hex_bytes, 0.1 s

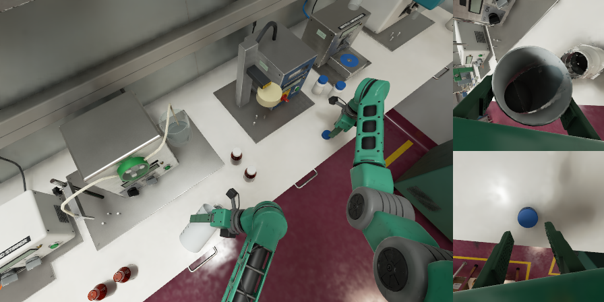R 453 762 418, 0 100 0, 55 0 84, 54. L -76 708 50, -76 65 4, 64 76 -13, 81. Base. Camera 821, 0 92 39, 100 0 0

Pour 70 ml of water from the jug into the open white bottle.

8008008008008008007BF7F98018077D282D7CF53B800800800
